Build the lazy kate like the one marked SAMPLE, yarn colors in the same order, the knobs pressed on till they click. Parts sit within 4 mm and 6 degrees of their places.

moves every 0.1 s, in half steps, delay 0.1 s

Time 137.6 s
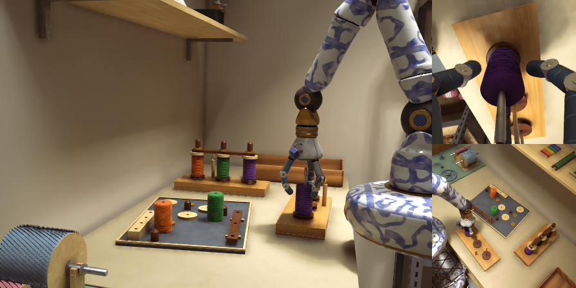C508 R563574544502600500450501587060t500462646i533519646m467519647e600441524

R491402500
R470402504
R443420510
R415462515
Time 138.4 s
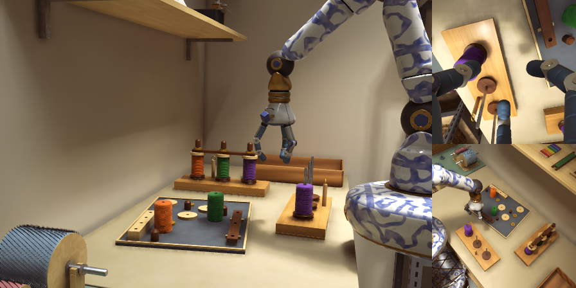C508 R539555548502600500451501587060t500462646i533519646m467519647e595443524

R396554518
R396554518
R401550516
R411546513
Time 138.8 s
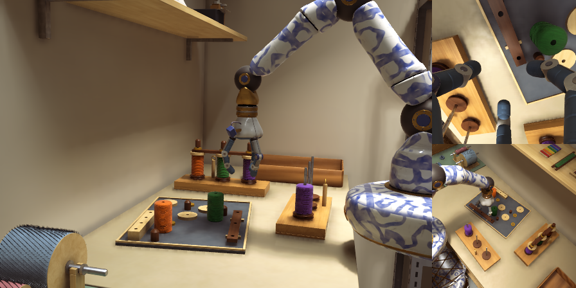C508 R520564551502600499451501587060t500462646i533519646m467519647e581452530

R425540513
R445530511e462542518
R464520506
R481510503
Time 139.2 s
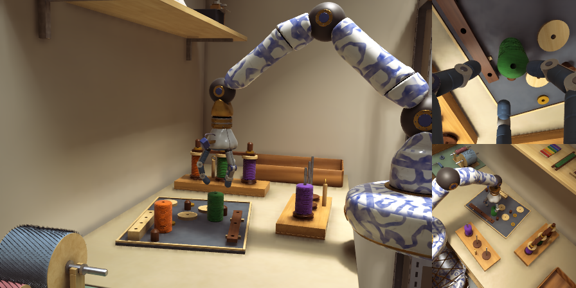C508 R505572554502600500451501587060t500462646i533519646m467519647e568463534

hold
hold
hold
R500516500
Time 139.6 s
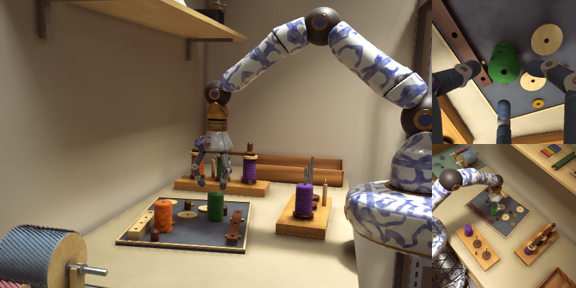C508 R502573554501600500451501587060t500462646i533519646m467519647e567465535

R500534500
R500548500
R500550500
R500542500
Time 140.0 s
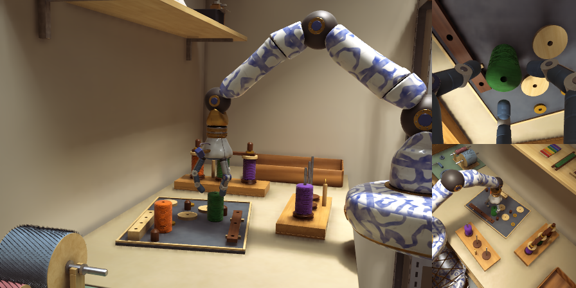C508 R502579554501600500451501587060t500462646i533519646m467519647e565468535

R500528500
hold
R502502501
hold
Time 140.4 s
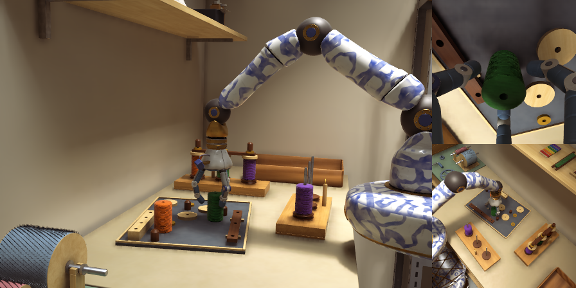C508 R502586554501600500451501587060t500462646i533519646m467519647e562471536

R499500502
hold
R500500500t500502500i498499500m502499500
Rt500504500i496498500m504498500
